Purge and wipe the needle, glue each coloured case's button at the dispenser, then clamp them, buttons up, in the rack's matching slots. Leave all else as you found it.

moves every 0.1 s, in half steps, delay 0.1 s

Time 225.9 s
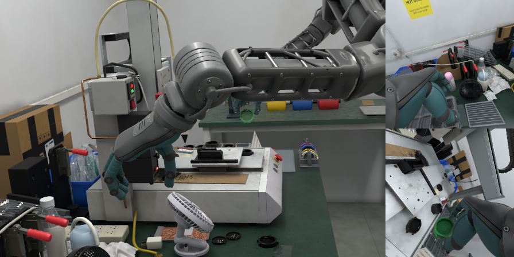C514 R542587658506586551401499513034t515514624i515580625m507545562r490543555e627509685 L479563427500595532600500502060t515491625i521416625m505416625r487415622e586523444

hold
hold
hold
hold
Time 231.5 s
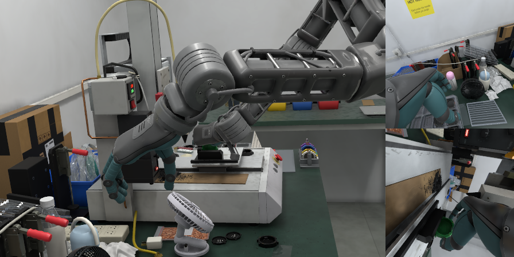C514 R507601615516541590402499518034t515513625i516580625m507545562r490543555e581535621 L479564427500595532600500502060t515491625i521416625m505416625r487415622e586522444

R500512498
R500512500
R500510500
hold
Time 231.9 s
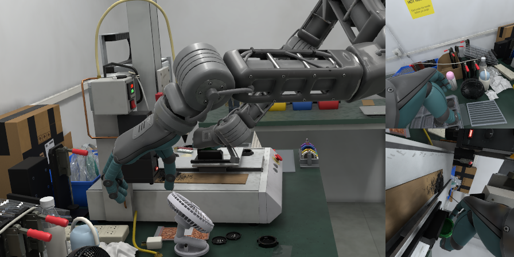C514 R507604615516541590402499518034t515514625i516580625m507545562r490543555e581535619 L479564427500595532600500502060t515491625i521416625m505416625r487415622e586522444

hold
Rt501511499i501491499
Rt500505500i500496500
Rt500499500i500501500
Rt500497500i500503500
Rt500495500i500505500
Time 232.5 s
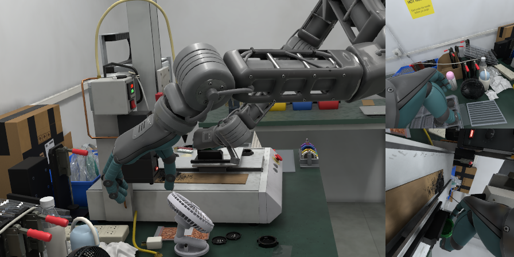C514 R507604615516541590402499518036t515512625i515581625m507545562r490543555e581535618 L479564427500595532600500502060t515491625i521416625m505416625r487415622e586522444

Rt500495500i500506500m500499504r500499504
Rt500497500m500498507r500499505
Ri500504500m500499508r500499505
Rm500499507r500499506
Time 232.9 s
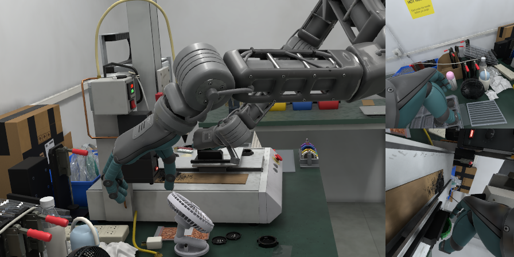C514 R507604615516541590402499518042t515507625i515586625m507543567r490542559e581535619 L479564427500595532600500502060t515491625i521416625m505416625r487415622e586522444

R504494498i501502500m500500505r500499505
R510488496i501501500r500499504
R524480494i500499500
R540474492i500498500
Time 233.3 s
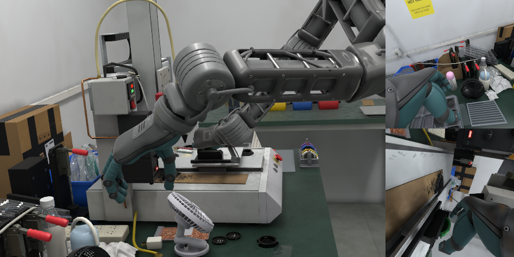C514 R508602614516541590402499518043t515507625i515588625m507543573r490541565e583536621 L479564427500595532600500502060t515491625i521416625m505416625r487415622e586522444

R554476493494500504500m500500501r500500501
R560484497488498508500
R564494505480496514500i500499500
R566500511474494518500
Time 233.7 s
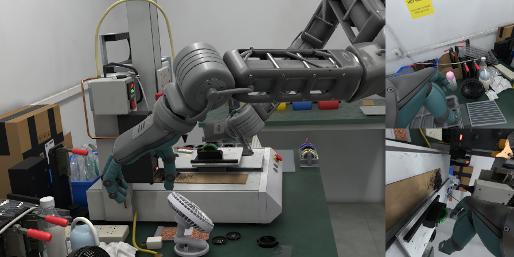C514 R519598613513547587401496517042t515507625i515586625m507543574r490540566e591539633 L479564427500595533600500502060t515491625i521416625m505416625r487415622e586522444

R566504515470494520500e563504577
R566508517470494520500e563498575
R566510517470494522500
R568512517468494522500
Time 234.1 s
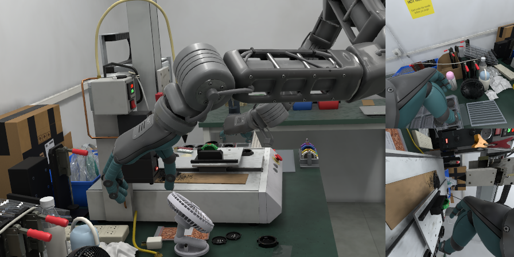C514 R532600615500565576402485514042t515507625i515586625m507543574r490540566e605539648 L479564427500595533600500502060t515491625i521416625m505416625r487415622e586523444

R570514519468494520500
R572518521470492520500
R576526523470492520500
R582532525470494520500e571470553
